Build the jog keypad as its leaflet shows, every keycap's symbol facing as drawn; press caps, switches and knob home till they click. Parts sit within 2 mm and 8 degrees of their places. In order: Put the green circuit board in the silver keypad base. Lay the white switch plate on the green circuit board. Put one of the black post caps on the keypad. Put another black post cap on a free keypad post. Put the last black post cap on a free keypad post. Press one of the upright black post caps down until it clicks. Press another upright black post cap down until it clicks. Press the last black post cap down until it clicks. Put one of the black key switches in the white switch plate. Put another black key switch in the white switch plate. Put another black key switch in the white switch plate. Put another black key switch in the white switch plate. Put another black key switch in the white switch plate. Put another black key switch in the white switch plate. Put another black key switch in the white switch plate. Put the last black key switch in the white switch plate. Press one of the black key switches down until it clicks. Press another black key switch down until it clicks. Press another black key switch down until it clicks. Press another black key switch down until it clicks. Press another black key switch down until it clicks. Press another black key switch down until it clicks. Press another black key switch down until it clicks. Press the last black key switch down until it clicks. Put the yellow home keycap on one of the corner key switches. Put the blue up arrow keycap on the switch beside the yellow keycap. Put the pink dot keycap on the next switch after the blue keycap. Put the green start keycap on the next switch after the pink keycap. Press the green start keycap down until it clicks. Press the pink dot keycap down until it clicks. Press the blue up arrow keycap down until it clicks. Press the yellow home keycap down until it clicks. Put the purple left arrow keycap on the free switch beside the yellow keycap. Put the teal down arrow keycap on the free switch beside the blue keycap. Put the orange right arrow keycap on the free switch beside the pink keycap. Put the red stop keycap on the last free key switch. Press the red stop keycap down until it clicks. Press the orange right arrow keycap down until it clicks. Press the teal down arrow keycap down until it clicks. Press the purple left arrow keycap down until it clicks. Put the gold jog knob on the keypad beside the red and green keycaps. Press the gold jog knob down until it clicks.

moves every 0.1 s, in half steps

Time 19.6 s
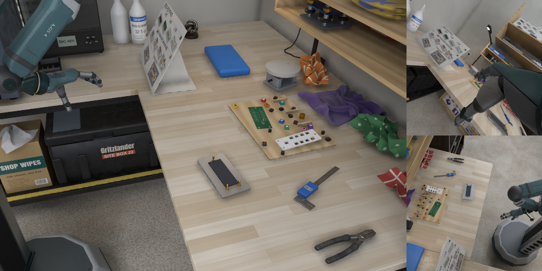C537 R413643492533588534569453554096t515488623i521606624m504606625e425547497

hold
Rm500498500
Ri498500500m500481499
Ri496500500m500456485
Ri495500500m501444462
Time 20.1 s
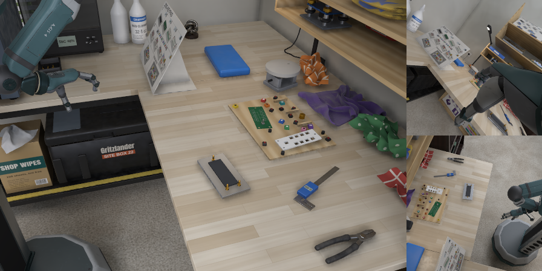C537 R413643492533588534569453554087t515488623i519605624m504575619e425547497

Ri496500500m502457456
Rm502480467
hold
Rm501498493
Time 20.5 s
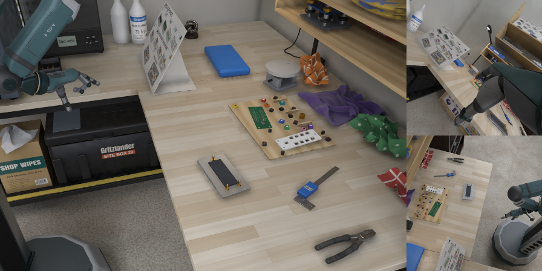C537 R413643492533588534569453554071t515488623i516605624m506544579e425547497

Rt500501501i500498501m500500495
R505498505492500508500t500511502i500484500
R514496513477498524500t500512502
R519494518467498535500t500514501
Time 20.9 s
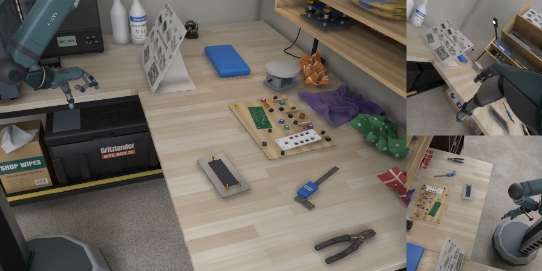C537 R414643493524594525573466559055t515497625i516590624m506544574e426540498

R519494518462498538500i500495494
R519494518462498540500
R519494520461498541500t500501497
R519494520461496541500t500501497
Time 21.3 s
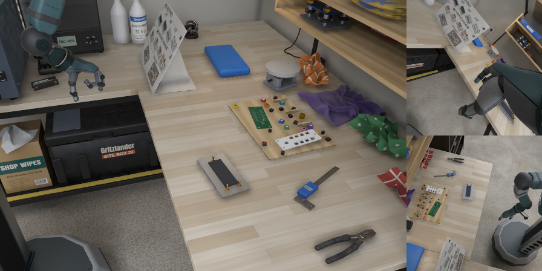C537 R417643496496600500577503564046t515504624i516586619m506544574e425511497

R521496519461496541500t500503495i500499500
R521496519461496541500t500504501i500495500m500500499
R521498519462496540500t500499500i499500500m500499500
R521500519462496540500t500502499i499500500m500499500
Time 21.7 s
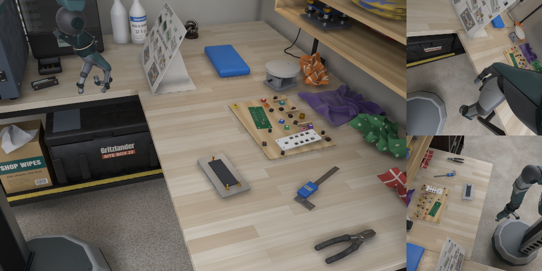C537 R420643499470592474569540560042t516506623i515584619m506543574e421495495

R521500519464498540500t498500496i500503500m500500501
R516500515472498529500
R506500507485498516500t500500497i500501500
R500500500t501500499
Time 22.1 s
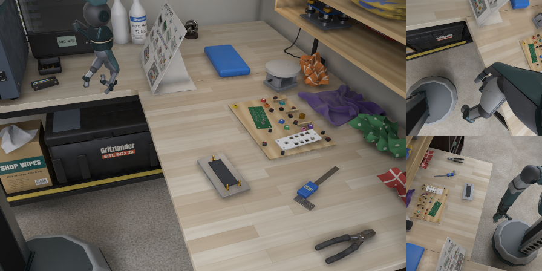C537 R422642501455580460559560553042t514507619i515586619m506543575e421496495

R500500500500500500500
hold
R500506500
R500518500e500518500
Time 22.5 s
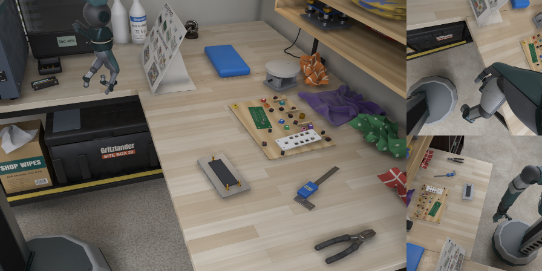C537 R422643501455580460559560553042t515508619i515586619m506544575e421496495

R500534500e500534500
R500550498e500548500
R500556500e502556501
R500554500e502554501
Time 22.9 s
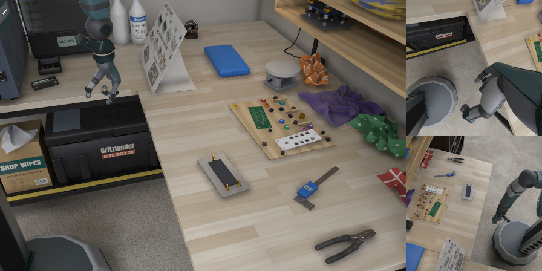C537 R422652501455580460559560553042t515508619i515586619m506544575e421505495

R500546500e500546500
R500542498e500542498
R500532498e497534497
R500518500e497520497
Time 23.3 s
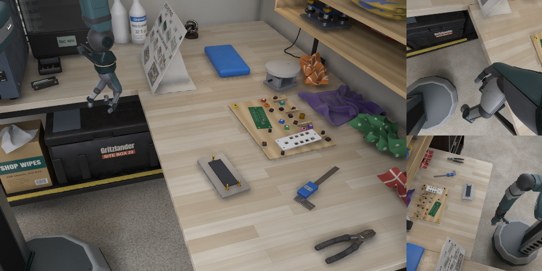C537 R422661500455580460559560553042t515508619i515586619m506544575e421514495

hold
hold
hold
hold
hold
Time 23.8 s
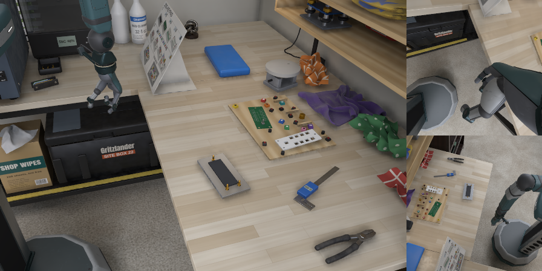C537 R422661501455580460559560553042t515508619i515586619m506544575e421515495

B505500496
B514500488
B526499476
R506502499 B538499466
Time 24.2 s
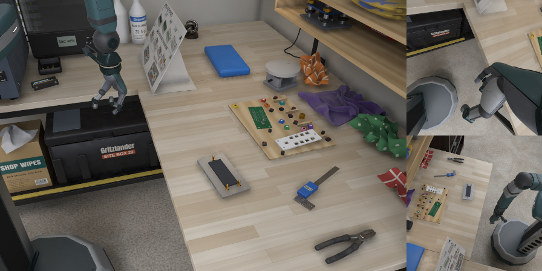C537 R428661499454580461561560551042t515508619i515586619m506544575e428515493

B549498457
B557498451
B564497444
B568496440
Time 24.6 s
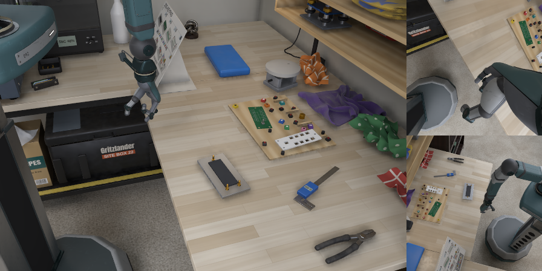C537 R458661487449580468567560543042t515508619i515586619m506544575e456515481

B570496438
R501500498 B569496440
B567496443
B561497447
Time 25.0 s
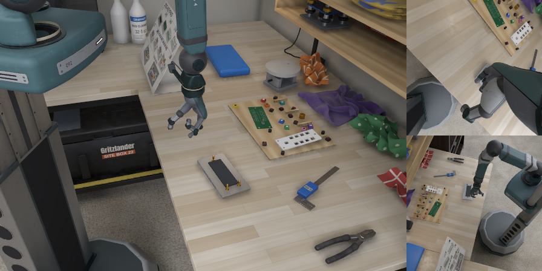C537 R493661467444580477574560530042t515508619i515586619m506544575e490515461

B554498455
B544498462
B534499469
B521499481
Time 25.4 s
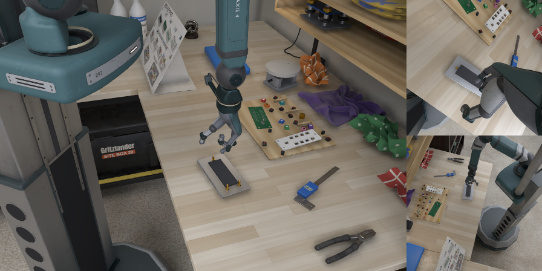C537 R514661450442580484577561521042t515508619i515586619m506544575e510515445

B510499493
R495500503
hold
hold
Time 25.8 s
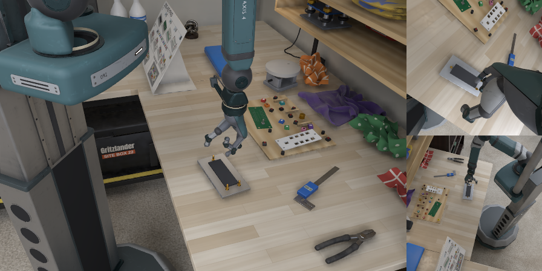C537 R516661448442580484577560520042t515508619i515586619m506544575e513515443

hold
R511488510501496498500 B500500500
R525476525501488496500
R549474550502478491500
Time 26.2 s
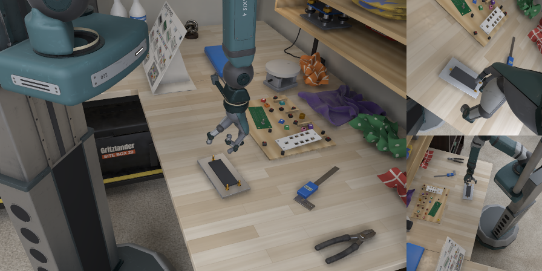C537 R518659450444581483577559524042t515508619i515586619m506544575e512513445

R573482571503470487500
R586488584504466484500
R587490588504464484500
R587488586504466483500
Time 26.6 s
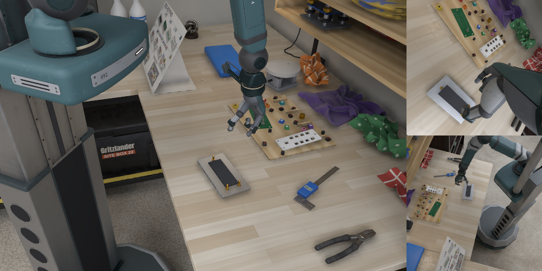C537 R535656466457586473575551543042t515508619i515586619m506544575e509514452

R589488585504468483500
R589488585504470483500
R587490588504472483500
R587490586505472480500
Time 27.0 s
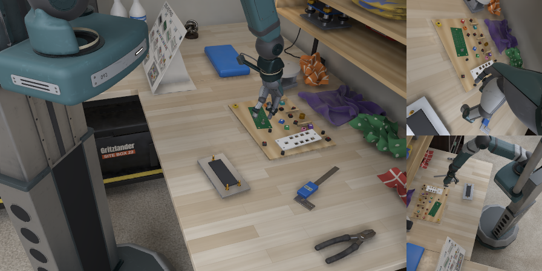C537 R554654483473591468569541559042t515508619i515586619m506544575e509519459

R586490584503472481500
R586490584503474481500
R589490585503474481500
R588492583503476481500
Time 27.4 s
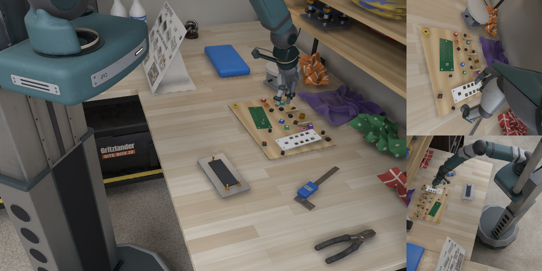C537 R573652500492594466561532573042t515508619i515586619m506544575e509530464

R584492582503476481500
R575494572504480483500
R562494559502484485500
R537498534501490489500
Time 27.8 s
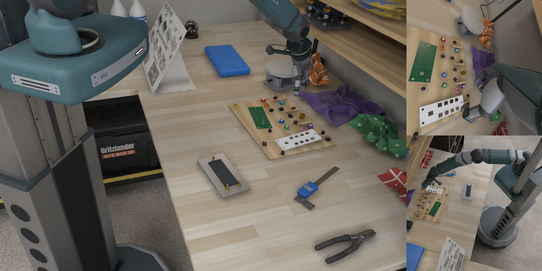C537 R590651515507594467553525581042t515508619i515586619m506544575e510547468

hold
hold
hold
R483516508513518501500
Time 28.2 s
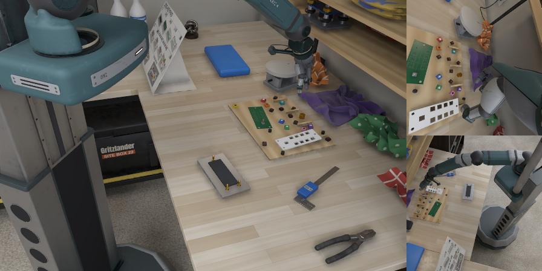C537 R592651516510594468552523583042t515508619i515586619m506544575e509550468

R469532516523536503500
R455544519532546503500
R453546520534548504500
R450548523536550505500
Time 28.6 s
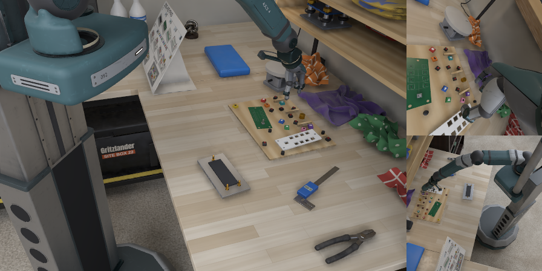C537 R584659521501599485573510568042t515508619i515586619m506544575e508546470

R450550523539550507500
R450550523541548508500
R449552521542546510500
R448552523544544510500
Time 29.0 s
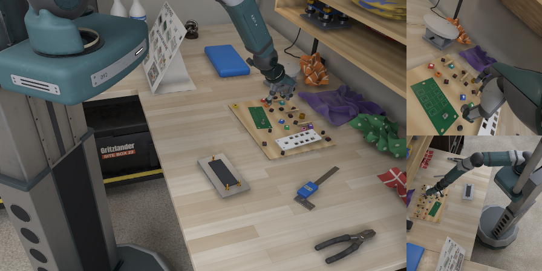C537 R573669526495599515592499540042t515508619i515586619m506544575e506548472

R448552521544542512500
R453552520540538513500
R461550516536532512500
R476532510522518507500
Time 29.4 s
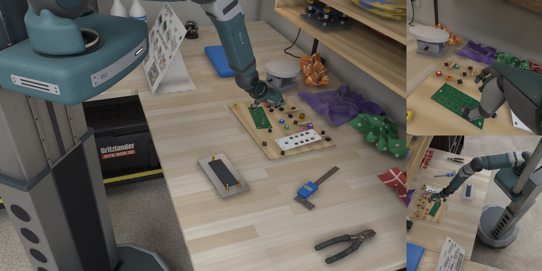C537 R564679531495590543599499514042t515508619i515586619m506544575e504557475

R491512504
hold
R500500500500500500500
R498504500
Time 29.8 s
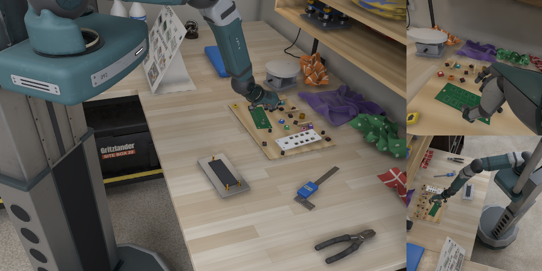C537 R563681532495588547599500510042t515508619i515586619m506544575e503559475

R496524507502500500500
R493544514
R493548512502500501500
R497538505
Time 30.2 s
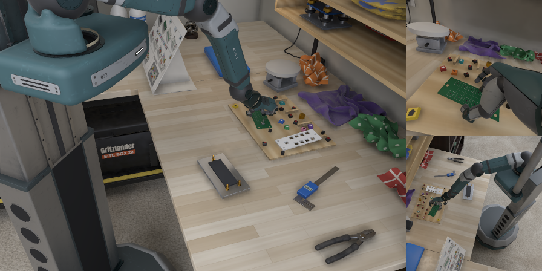C537 R562689535494588548599501511042t515508619i515586619m506544575e501567475

R500520498
R499510496
hold
Rt498500500
Rt498502497i500496494
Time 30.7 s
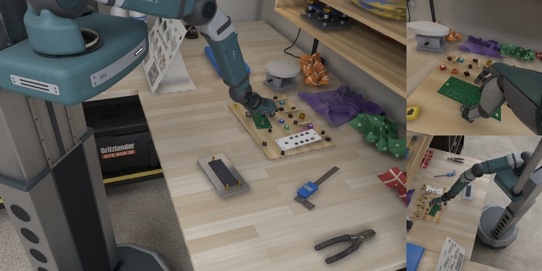C537 R562689535495587548599500510042t517508618i515586619m506544575e501569475

R500514498t499505493i500495493
R500516498t498505492i500495492
R501514498t498506493i500496493
R503510495t499505494i501496495
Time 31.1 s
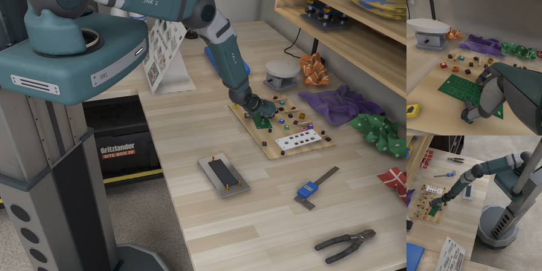C537 R561691535494587548599501510033t517513610i516579609m506544575e500571475

Rt499505496i501495497
R501506496t498502501i500497500m500500499
Rt499510501i501488498m500500497
Rt500518499i503481495
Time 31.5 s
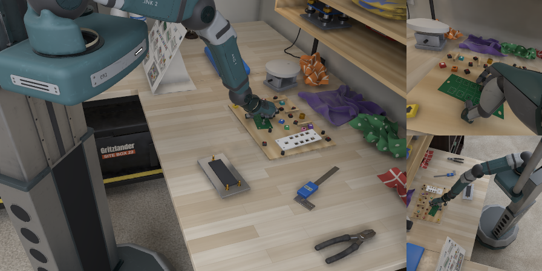C537 R562691534495587548599500510032t517514609i516580609m506544573e500572475

R500500498t500521497i503479493m500500497
R500496498t500521495i503479492m500500497
R500492498m500500497
R500488498t500522494m500500497
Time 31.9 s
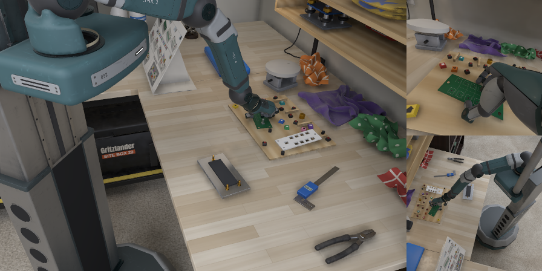C537 R561691534494588548599501510032t516514610i516579609m506544570e501570475

R502482500m500500497
R502480500
R500470498m500500497
R495458495
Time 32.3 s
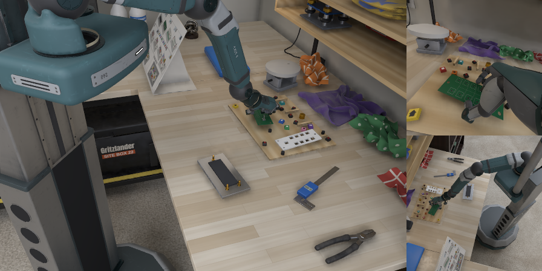C537 R561685534495587548599500510032t516514610i516579609m506544566e502565475

R479446481t501522493m500500497
R458442465
R440448449500500500500
R427462440m500501499
